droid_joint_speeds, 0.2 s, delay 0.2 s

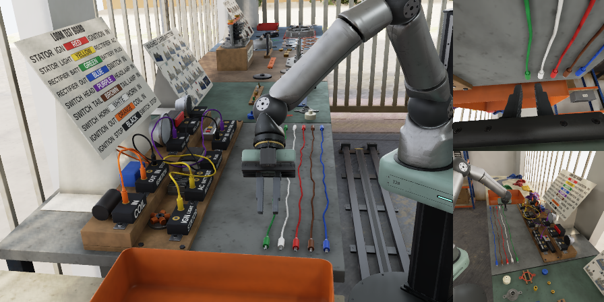R joints -6 34 -27 103 82 51 66, 661 -18 57, 54 48 -69, -66 75 0, 19. Torso joints 425. Base. Camera 1241 560 527, -59 -71 -39, -75 65 -5

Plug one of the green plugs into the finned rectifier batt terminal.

[0.00, 0.01, 0.00, 0.00, 0.01, 0.00, -0.01, 0.82, 0.000, 0.000, 0.000, 0.00]
